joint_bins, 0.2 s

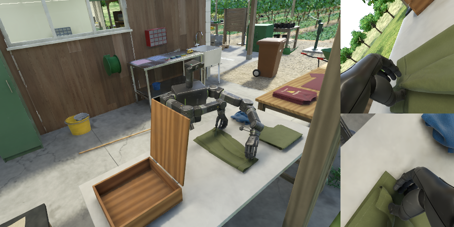R joints 102 -10 -91 92 94 -81 -10, 323 143 41, 19 -46 -87, -33 80 -50, 30, tips 15 24 124, 21 69 125, 4 69 125, -13 70 122, -27 72 109. L joints 85 35 -77 60 111 -35 -49, 726 157 38, 34 -22 -91, -54 75 -38, 30, tips 15 -24 124, 21 -69 125, 4 -69 125, -13 -70 122, -27 -72 109. Torso joints 186. Base. Camera 1628 -584 982, -86 21 -47, 28 95 -9

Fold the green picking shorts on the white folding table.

125 129 132 129 126 135 131 81 128 128 128 128 128 128 128 128 128 128 128 128 128 128 128 133 132 124 130 123 121 136 79 128 128 128 128 128 128 128 128 128 128 128 128 128 128 128 128 128 128 128
